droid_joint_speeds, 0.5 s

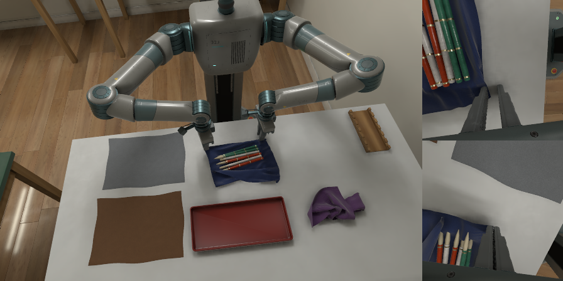R joints 99 39 -103 126 -89 80 -15, 477 -152 910, 0 0 -100, -98 -21 0, 2. L joints 101 30 -111 130 89 -72 14, 434 107 875, -3 0 -100, -99 -10 3, 20. Torso joints 663. Base. Camera 1057 -133 1934, -51 1 -86, 11 99 -6

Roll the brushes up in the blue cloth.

[0.00, 0.00, 0.00, 0.00, 0.00, 0.00, 0.00, 1.00, 0.00, -0.01, 0.00, 0.04, -0.01, 0.00, 0.06, 0.85, 0.000, 0.000, 0.000, 0.000]
